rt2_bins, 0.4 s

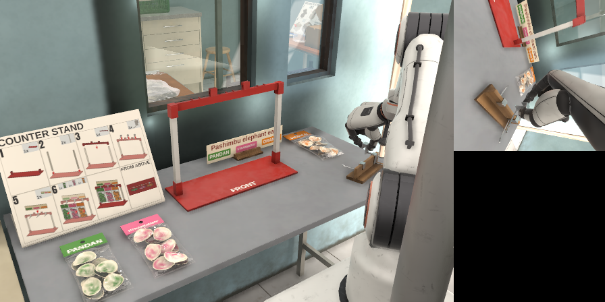R 615 -603 114, 19 -56 -80, 96 29 3, 0, tips 30 51 177, 30 85 180, 8 50 102, -13 47 96, -28 48 87. Base. Camera -245 520 722, 76 -49 -43, -55 -84 -1

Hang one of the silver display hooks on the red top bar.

0 157 172 177 114 124 109 255 128 128 128 128 128 128 128 128 128 128 128 128 128 128 128 128 128 128
